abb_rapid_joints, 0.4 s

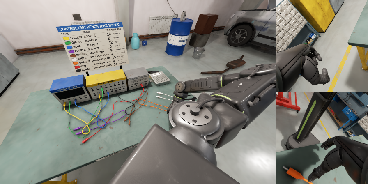R joints 75 117 -118 110 120 -67 -122, 130 -454 38, -7 -1 -100, -11 99 0, 79, tips 12 -8 104, 20 81 105, 5 86 105, -8 34 55, -18 33 50. L joints 82 109 -90 125 59 -57 58, 380 489 188, 3 -5 -100, -86 -50 0, 14, tips 14 -21 91, 14 -58 92, 5 -37 62, -8 -34 56, -18 -33 50. Torso joints 732. Base. Head -50 46. Camera 102 -62 604, 45 -53 -72, -77 -64 0
T_ROB_R: MoveAbsJ [74.9,117.1,-118.1,109.6,120.2,-67.2,-122.5], vmax, fine, tool0;
T_ROB_R: g_MoveTo 78.9;
T_ROB_R: Set_thumb [12.3,-7.8,104.0];
T_ROB_R: Set_index [19.9,81.4,105.2];
T_ROB_R: Set_middle [5.2,85.9,105.4];
T_ROB_R: Set_ring [-8.2,33.8,55.5];
T_ROB_R: Set_little [-17.9,33.0,50.1];
T_ROB_L: MoveAbsJ [82.4,108.9,-90.0,124.7,59.0,-56.8,57.7], vmax, fine, tool0;
T_ROB_L: g_MoveTo 14.1;
T_ROB_L: Set_thumb [14.0,-20.8,90.7];
T_ROB_L: Set_index [14.2,-58.1,92.0];
T_ROB_L: Set_middle [4.8,-36.8,62.2];
T_ROB_L: Set_ring [-8.4,-33.7,55.6];
T_ROB_L: Set_little [-18.1,-33.0,49.7];
Set_torso [732.3];
Set_base [0.0,0.0,0.0];
Set_head [-49.9,45.9];

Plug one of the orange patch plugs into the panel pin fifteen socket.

T_ROB_R: MoveAbsJ [72.8,117.7,-115.9,108.0,121.5,-68.9,-125.0], vmax, fine, tool0;
T_ROB_R: g_MoveTo 67.3;
T_ROB_R: Set_thumb [12.4,-3.6,104.8];
T_ROB_R: Set_index [19.9,72.7,105.3];
T_ROB_R: Set_middle [5.2,78.3,105.4];
T_ROB_R: Set_ring [-8.3,33.9,54.7];
T_ROB_R: Set_little [-17.5,33.0,49.4];
T_ROB_L: Set_thumb [13.4,-20.6,90.8];
T_ROB_L: Set_index [14.2,-57.8,92.0];
T_ROB_L: Set_middle [4.7,-36.9,62.4];
T_ROB_L: Set_ring [-8.4,-33.6,55.5];
T_ROB_L: Set_little [-17.4,-33.1,48.9];
